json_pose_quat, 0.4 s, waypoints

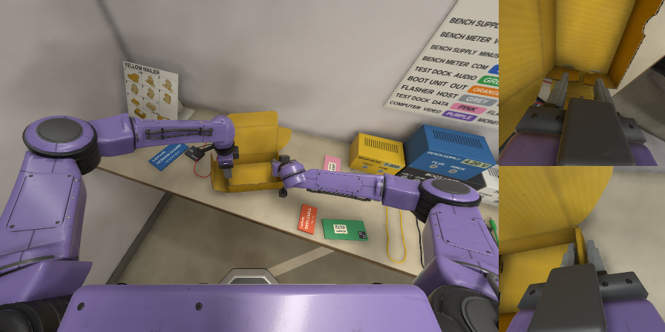R 574 -121 39, 73 8 -67, 10 -100 -1, 23. L 520 82 73, 0 0 -100, -100 -10 0, 50. Base. Head 0 56. Camera 118 1 686, 56 0 -83, 0 -100 0
{"right": {"position": [0.574, -0.121, 0.039], "rotation": [0.026, -0.914, -0.042, -0.403], "gripper": 0.023}, "left": {"position": [0.520, 0.082, 0.073], "rotation": [0.000, 0.741, -0.672, 0.003], "gripper": 0.050}, "base": [0.000, 0.000, 0.000], "head": [-0.001, 0.978]}

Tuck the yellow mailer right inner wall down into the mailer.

{"right": {"position": [0.575, -0.122, 0.023], "rotation": [0.019, -0.916, -0.041, -0.398], "gripper": 0.022}, "left": {"position": [0.520, 0.082, 0.066], "rotation": [0.002, 0.741, -0.671, 0.000], "gripper": 0.051}, "base": [0.000, 0.000, -0.001], "head": [-0.003, 0.977]}
